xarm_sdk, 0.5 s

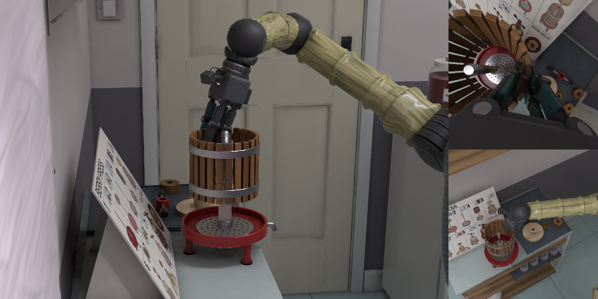R 667 -304 244, 36 -2 -93, -1 -100 1, 16. Camera 1325 1150 685, -41 -87 -28, -90 43 1
arm.set_servo_cartesian([667.2, -303.6, 243.9, 179.3, -21.1, -0.6])
arm.set_gripper_position(119)

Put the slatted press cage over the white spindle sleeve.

arm.set_servo_cartesian([666.6, -303.3, 212.9, 180.0, -21.0, -0.7])
arm.set_gripper_position(2)
